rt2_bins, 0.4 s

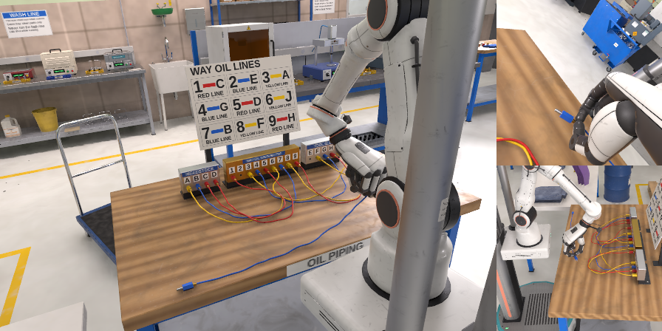R 345 -183 57, -1 -2 -100, -94 -34 2, 0, tips 25 57 154, 27 75 157, 10 64 90, -14 60 80, -31 59 73. Base. Camera -306 532 590, 82 -41 -41, -47 -88 -6

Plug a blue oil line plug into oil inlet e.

0 177 119 139 130 131 188 255 128 131 127 129 125 126 128 128 127 128 129 127 128 128 128 128 128 128
